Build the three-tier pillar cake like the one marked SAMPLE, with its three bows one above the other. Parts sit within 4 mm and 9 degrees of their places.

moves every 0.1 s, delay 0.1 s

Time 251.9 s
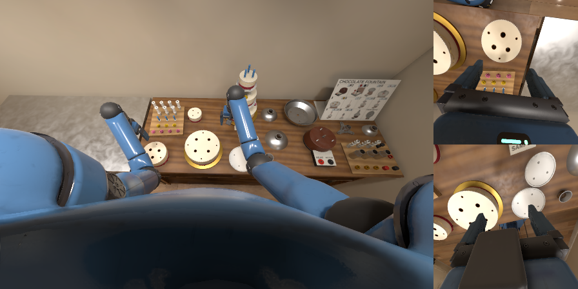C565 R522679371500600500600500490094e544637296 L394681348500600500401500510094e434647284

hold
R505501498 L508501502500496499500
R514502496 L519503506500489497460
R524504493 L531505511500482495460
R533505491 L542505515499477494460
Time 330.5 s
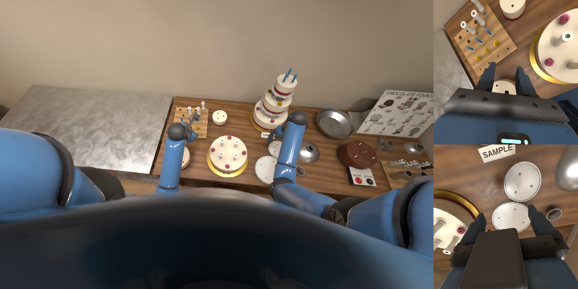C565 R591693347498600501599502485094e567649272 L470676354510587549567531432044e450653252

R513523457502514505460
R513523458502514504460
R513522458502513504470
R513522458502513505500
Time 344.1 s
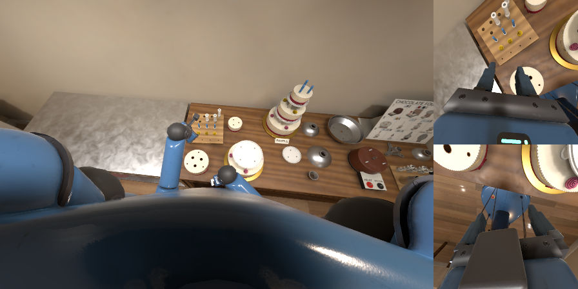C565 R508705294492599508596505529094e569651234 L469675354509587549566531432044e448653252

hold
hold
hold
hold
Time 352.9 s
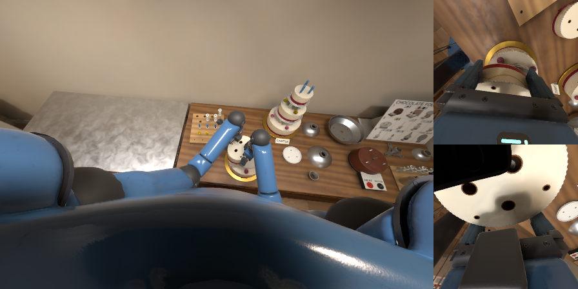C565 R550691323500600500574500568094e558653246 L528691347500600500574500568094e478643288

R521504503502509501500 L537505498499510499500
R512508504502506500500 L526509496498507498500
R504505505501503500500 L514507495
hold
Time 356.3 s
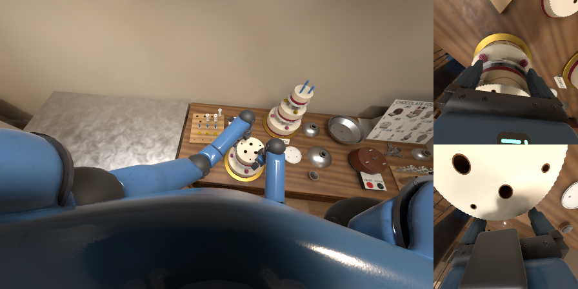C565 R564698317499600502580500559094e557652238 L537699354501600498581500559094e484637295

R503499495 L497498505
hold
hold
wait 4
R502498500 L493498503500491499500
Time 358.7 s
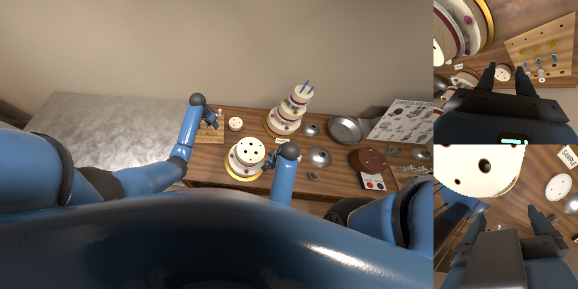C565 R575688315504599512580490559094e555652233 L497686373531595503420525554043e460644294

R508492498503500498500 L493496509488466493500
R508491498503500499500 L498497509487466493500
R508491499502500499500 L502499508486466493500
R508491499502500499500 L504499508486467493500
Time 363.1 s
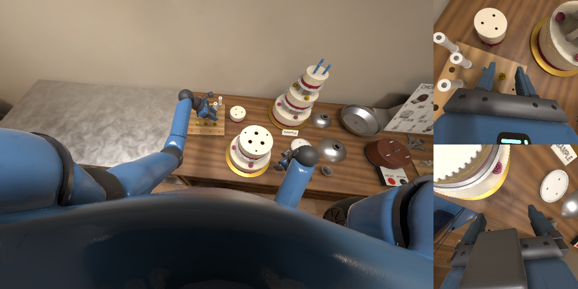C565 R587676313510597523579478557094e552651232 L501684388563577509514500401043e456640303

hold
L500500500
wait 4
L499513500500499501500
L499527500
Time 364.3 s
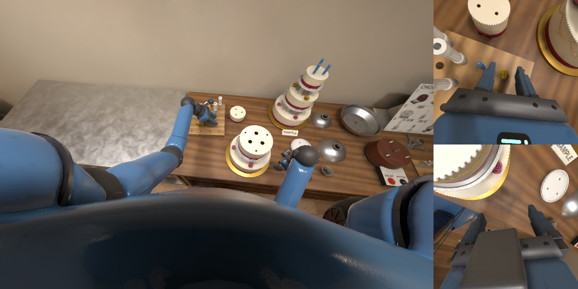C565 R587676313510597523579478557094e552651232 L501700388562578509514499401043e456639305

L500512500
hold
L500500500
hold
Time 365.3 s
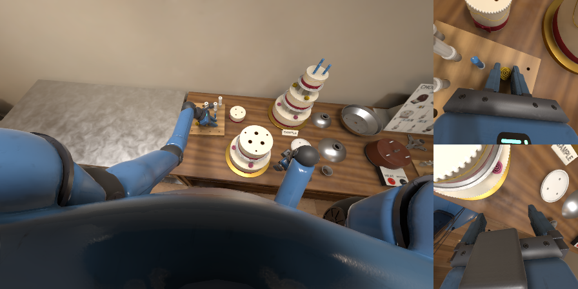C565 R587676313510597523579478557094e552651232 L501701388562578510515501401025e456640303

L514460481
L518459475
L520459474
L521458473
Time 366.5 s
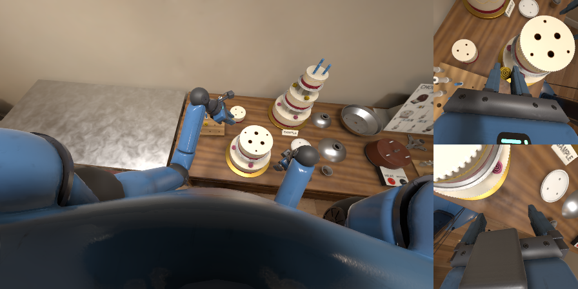C565 R587676313510597523579478557094e552651232 L525650355562578510515501401025e464647286

L530488460
L531494458
L531498458
L531501458
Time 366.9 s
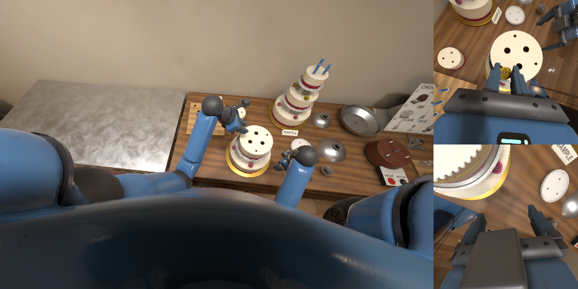C565 R587676313510597523579478557094e552651232 L539645337562578510515501401025e467649279

L529502460
L522507469
L514511480
L507509491
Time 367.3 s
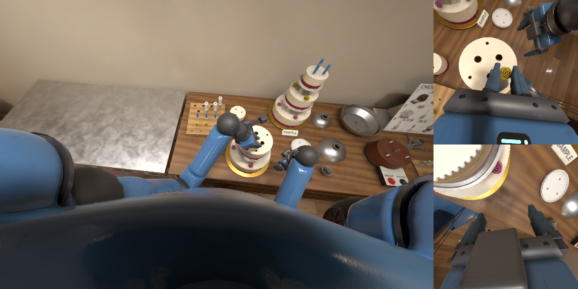C565 R587676313510597523579478557094e552652232 L550647322562578510515501401025e467650272

hold
hold
hold
hold
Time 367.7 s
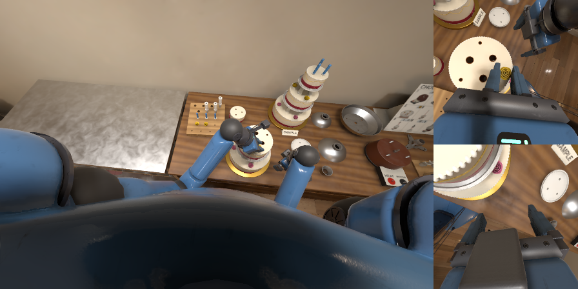C565 R587676313510597523579478557094e552651232 L551649321562578509515500401025e467650272

hold
hold
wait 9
L500502500499500500500
L499505499
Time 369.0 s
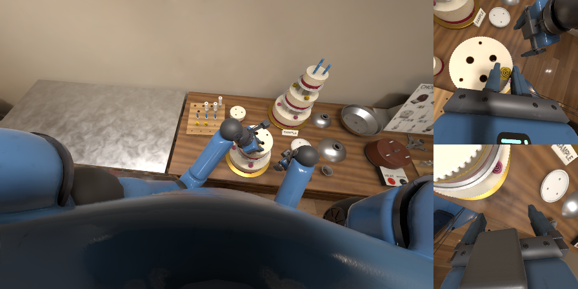C565 R587676313510597523579478557094e552651232 L551649321562578509514500401025e467650272

L499508499
L500510500
L500507500
hold
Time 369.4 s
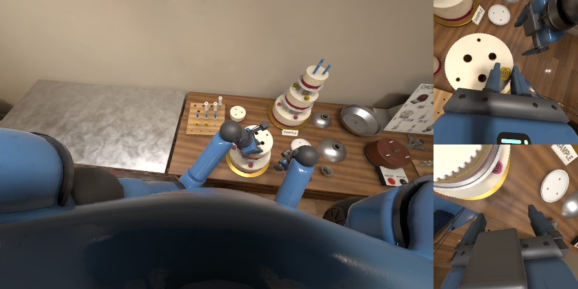C565 R587676313510597523579478557094e552651232 L551652321562578509514500401025e465651270

hold
hold
L500506500
L500512500500500500519
L500509500
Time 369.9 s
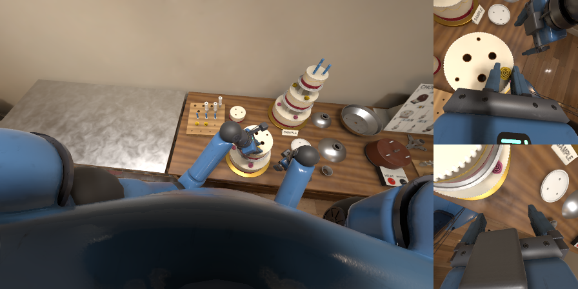C565 R587676313510597523579478557094e552652232 L551654321562578509514500401025e465651270

hold
hold
hold
hold
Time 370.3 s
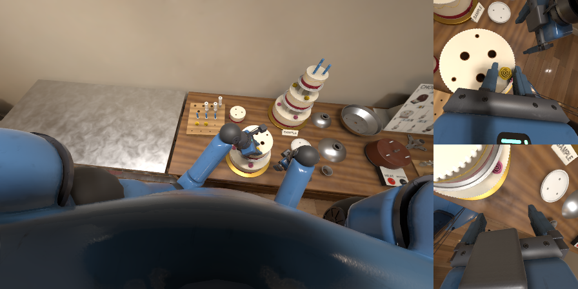C565 R587676313510597523579478557094e552652232 L551656321562578509514500401041e464651269

L500498500
L499487500
L497476502
L488475513500499501500
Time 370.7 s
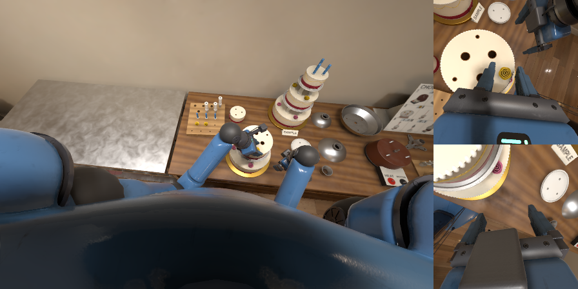C565 R587676313510597523579478557094e552652232 L550652321562578509514500401044e466650271

L476480526499499502500
L468489534499498503500
L465499537499498504500
L465507537499498504500
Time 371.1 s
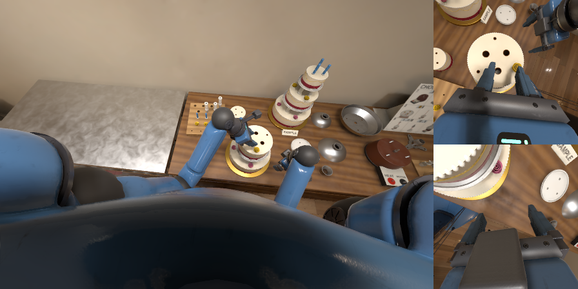C565 R587676313510597523579478557094e552652232 L541645331560580509516499401044e467649277

L466513536499498504500
L468519534499498504500
L469524533500498503500
L470527532500498503500
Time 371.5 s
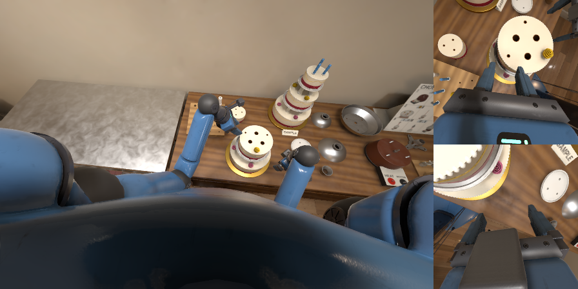C565 R587676313510597523579478557094e552651232 L525652348555583509519498402044e463648283

L470528531500498503500
L470528531500498503500
L470528531500498504500
L471529531500497504500
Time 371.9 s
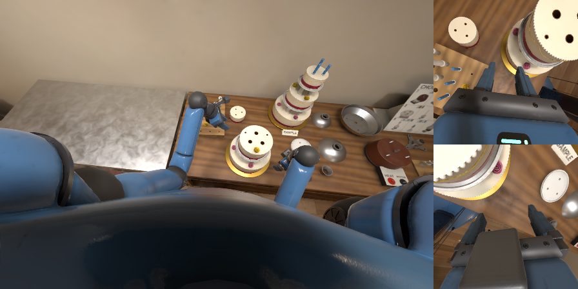C565 R587676313510597523579478557094e552651232 L513663360552585510522498402044e460648286

L471529531500497503500
L471528531500498503500
L470528531500498503500
L470528530500498503500
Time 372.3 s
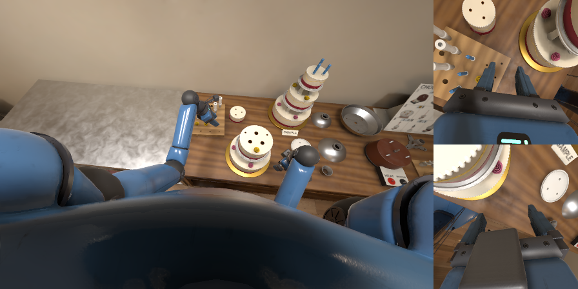C565 R587676313510597523579478557094e552651232 L498677376547588511525499403044e457645294

L472527529500498503500
L477521524500498503500
L484515517
L492508509
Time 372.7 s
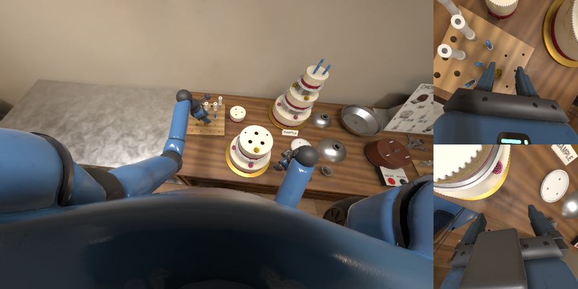C565 R587676313510597523579478557094e552651232 L487688387543590511528499404044e455641301

L497502502500499501500
L500499500
hold
hold
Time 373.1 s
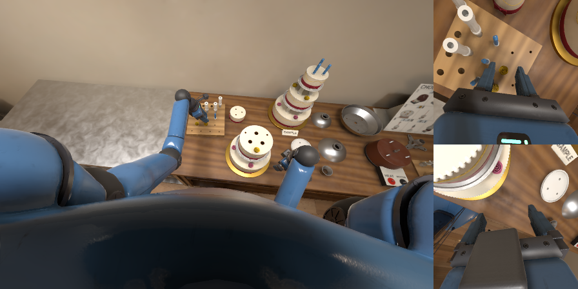C565 R587676313510597523579478557094e552652232 L486689388542590512528499404044e454641302

hold
hold
L500510500501501500500
L500520500
L500527499
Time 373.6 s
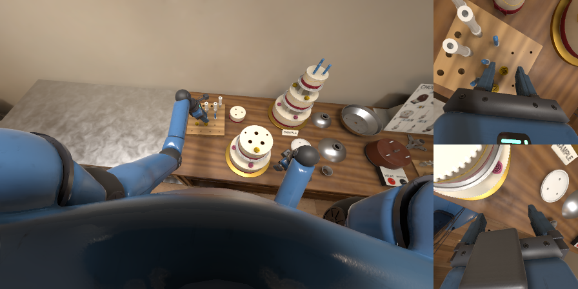C565 R587676313510597523579478557094e552652232 L486691389542590512528500404044e454641302

L500529500
L500525500
L500517500501500500477
L499509500
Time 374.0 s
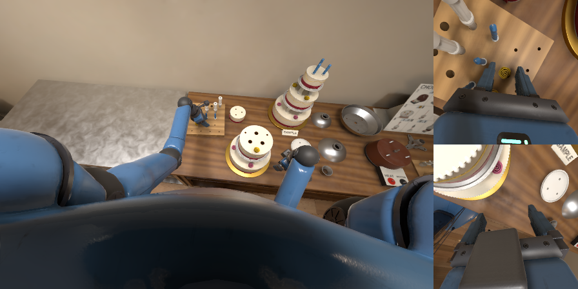C565 R587676313510597523579478557094e552651232 L486704388542590512527500404044e454640302

hold
L500500500
hold
hold
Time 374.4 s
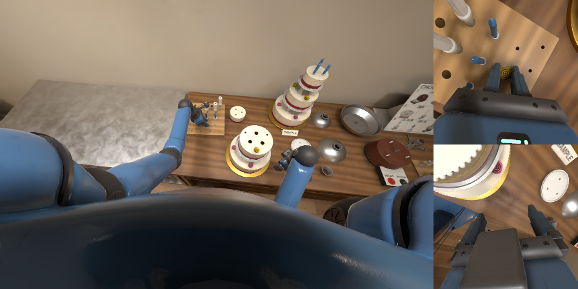C565 R587676313510597523579478557094e552652232 L486705389542590513527501404025e454641302

hold
L500500500499500500495
hold
hold
L500488500
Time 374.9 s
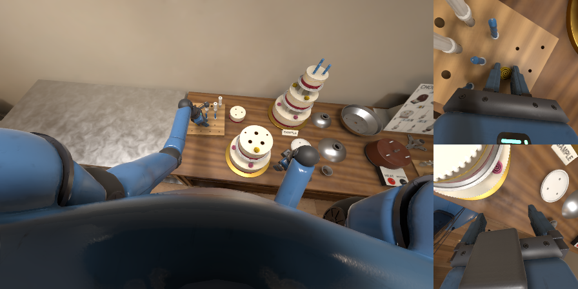C565 R587676313510597523579478557094e552651232 L486705389542590512527500404025e454640303

L502475499
L511465493
L521462486500500500500
L527461482
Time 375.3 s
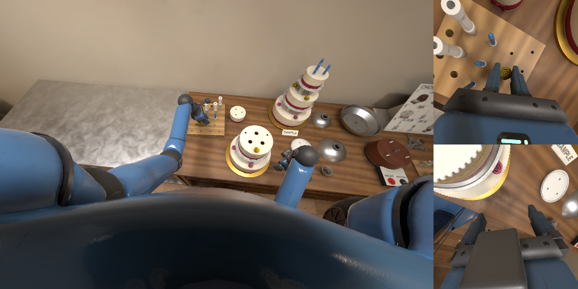C565 R587676313510597523579478557094e552651232 L490692386542590512528500404025e456642299

L529461481
L530462481
L531462482
L530462482
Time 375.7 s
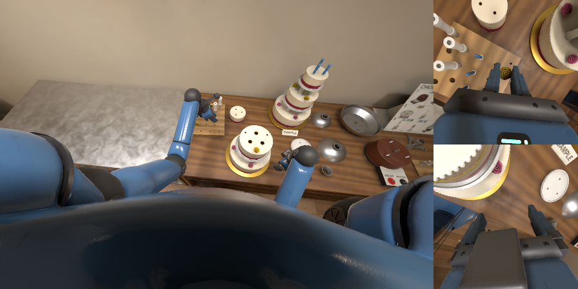C565 R587676313510597523579478557094e552651232 L503675378542590513528500404025e460644296

L530462481
L530462481
L530462481
L532464480
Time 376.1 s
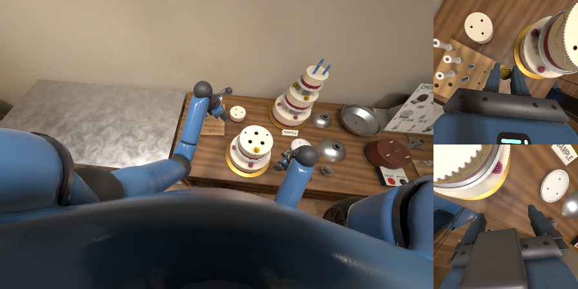C565 R587676313510597523579478557094e552651232 L517658369542590513528500404025e466642296

L534468479
L538474477
L541481475
L542490473
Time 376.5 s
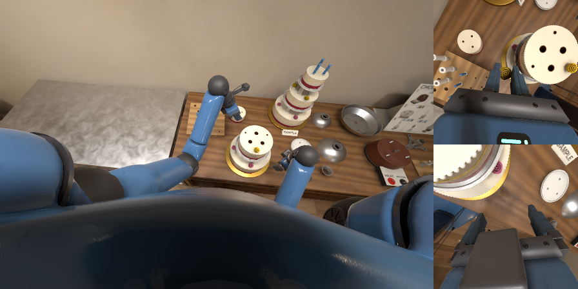C565 R587676313510597523579478557094e552651232 L533646359542590512528500404025e475640296

L544496472
L544499472
L544499473
L544500473
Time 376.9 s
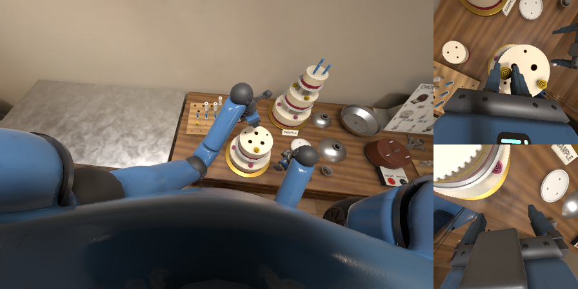C565 R587676313510597523579478557094e552651232 L553645347542590512528500404025e484639292

L541502474
L531507480
L520511487
L509508494
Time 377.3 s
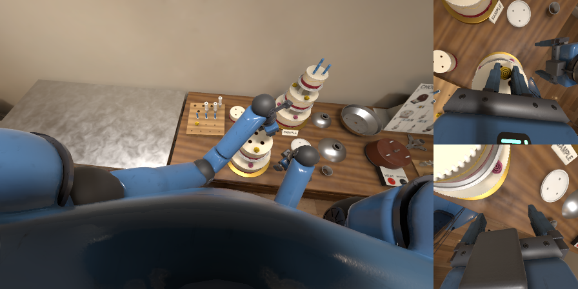C565 R586676313510597523579478557094e552652232 L567648339542590512528500404025e489638289

L502503499
hold
L499500500
hold
